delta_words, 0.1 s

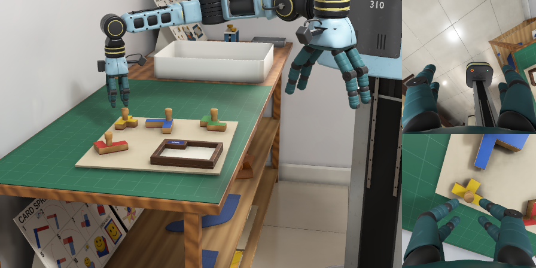R -256 530 1757, 1 100 -1, 27 -1 -96, 34, tips 19 -25 131, 19 25 131, -19 25 131, -19 -25 131. L 218 304 1038, 0 100 0, -72 0 69, 112, tips 19 66 131, 19 -66 131, -19 -66 131, -19 66 131. Base. Camera 624, 0 34 94, 100 1 0

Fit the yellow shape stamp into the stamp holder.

R left 1 down 2 tipaway 0 open 1t500500500i500501501m500501501r500500501 L right 0 tipaway 0 B500500500
